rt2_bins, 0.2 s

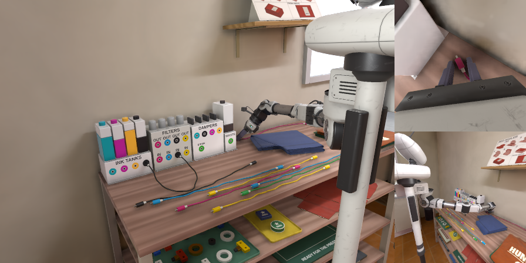R 969 -186 20, 46 48 -75, 71 -70 -1, 30. Base. Camera -196 701 532, 84 -45 -31, -49 -87 -6

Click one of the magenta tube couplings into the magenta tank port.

0 128 129 125 128 128 128 185 128 128 128
